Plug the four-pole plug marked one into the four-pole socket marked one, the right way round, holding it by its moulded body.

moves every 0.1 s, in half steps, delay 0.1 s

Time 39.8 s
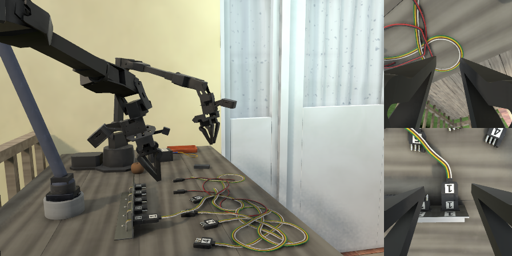C508 R477553411525597504517500402047 L517553514519597486537506593024

hold
hold
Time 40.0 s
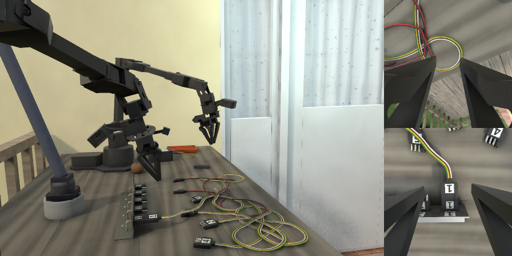C508 R477553411525597504517500402047 L517553514519597486537506593024

hold
hold
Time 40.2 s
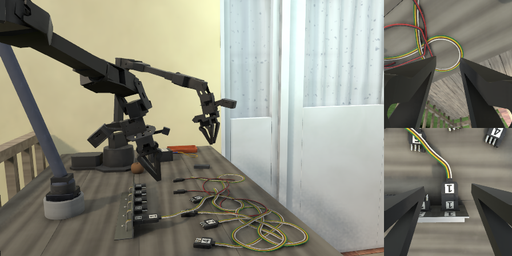C508 R477553411525597504517500402047 L517553514519597486537506593024

done
